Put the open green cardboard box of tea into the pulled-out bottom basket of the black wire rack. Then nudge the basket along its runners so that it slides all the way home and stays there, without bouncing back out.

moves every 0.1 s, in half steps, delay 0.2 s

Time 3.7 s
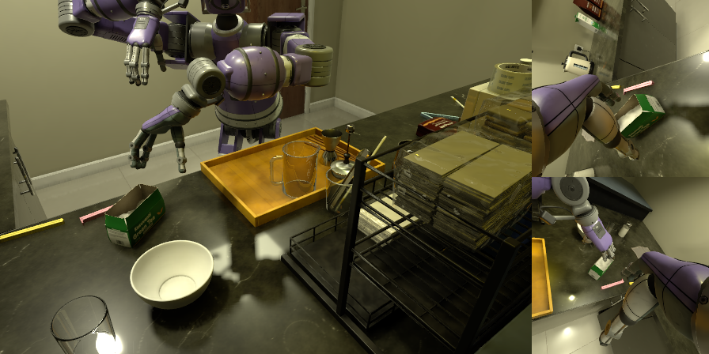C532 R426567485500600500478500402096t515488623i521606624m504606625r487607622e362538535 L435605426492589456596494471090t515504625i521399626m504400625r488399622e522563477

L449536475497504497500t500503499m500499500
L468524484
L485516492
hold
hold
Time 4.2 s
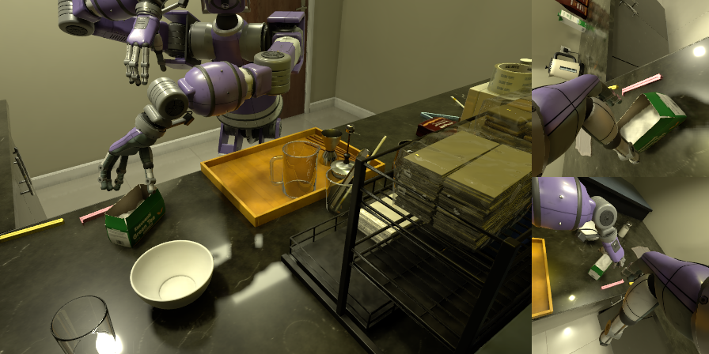C532 R426567486500600500478500402096t515488623i521606624m504606625r487607622e362538535 L422613420494589455594490467090t515507624i521404627m504400625r488399622e503567478

L501500498
hold
L500500500
L500506500
L500514500i500494498
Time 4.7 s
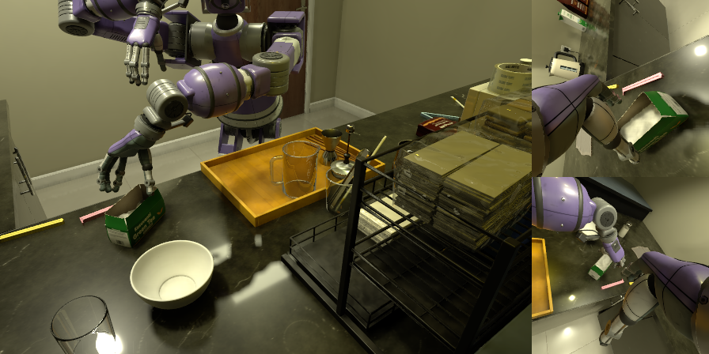C532 R426567485500600500478500402096t515488623i521606624m504606625r487607622e362538535 L422614420494589454594490467090t515507624i521404627m504400625r488399622e503567478

L500532500t500495500i500496498m500505500r500505500
L501548498i500497498r500506500
L501558498t500490500i500503499m500510500r500510500
L501556498t500489500i501503498m500512500r500512500
L502550499t500489500i501504498m500512500r500512500
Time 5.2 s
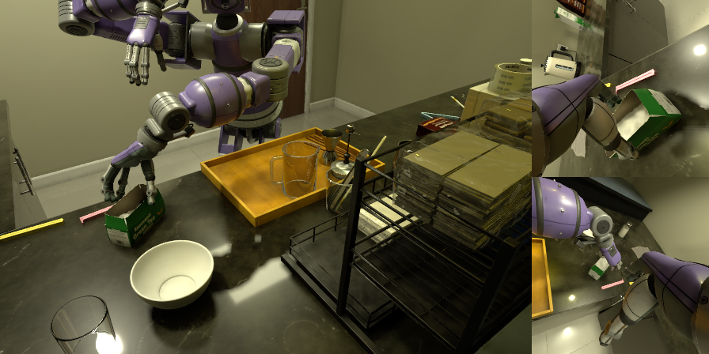C532 R426567485500600500478500402096t515488623i521606624m504606625r487607622e362538535 L422622420494589454594490467082t515502625i520405627m504404625r488404622e502571478

L500532500t500496500i500506499m500505500r500505500
L498516501t500501500i500504500r500502500
Lt500497500i500501500m500501500
Lt500492500i500501500m500502499
Lt501488500i500502501m500503500
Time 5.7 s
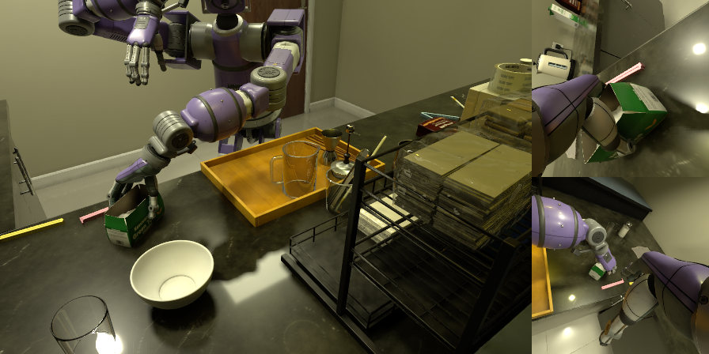C532 R426567486500600500478500402096t515488623i521606624m504606625r487607622e362538535 L422631420494589454594490467066t515494625i521412626m504415625r488415622e501577479

hold
L502494499t500489499i500505500m500507499r500502500
L504486499t500490499
L510464497500496500500e515474494
L515442496500494500500r500502500e524460491
